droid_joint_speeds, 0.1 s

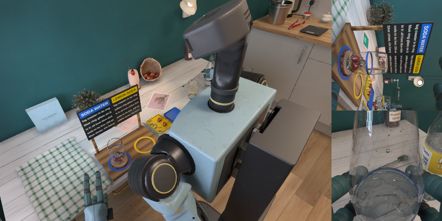R joints -8 42 27 76 -140 21 -88, 500 -697 111, 80 -46 -37, -50 -87 0, 40, tips 19 -28 130, 19 28 130, -19 32 131, -19 -32 131. L joints -42 -10 46 128 109 -72 90, 312 308 167, 86 -51 -7, 3 -8 100, 112, tips 19 66 131, 19 -66 131, -19 -66 131, -19 66 131. Torso joints 709. Base. Camera -126 384 823, 53 -54 -65, -73 -68 -4

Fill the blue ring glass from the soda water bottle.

[0.00, 0.00, 0.00, 0.00, 0.00, 0.00, 0.00, 0.78, 0.000, 0.000, 0.000, 0.000, 0.000, 0.000, 0.000, 0.000, 0.000, 0.000, 0.000, 0.000, 0.00, 0.00, 0.00, 0.00, 0.00, 0.00, 0.00, 0.00, 0.000, 0.000, 0.000, 0.000, 0.000, 0.000, 0.000, 0.000, 0.000, 0.000, 0.000, 0.000, 0.000, 0.000, 0.000, 0.00]
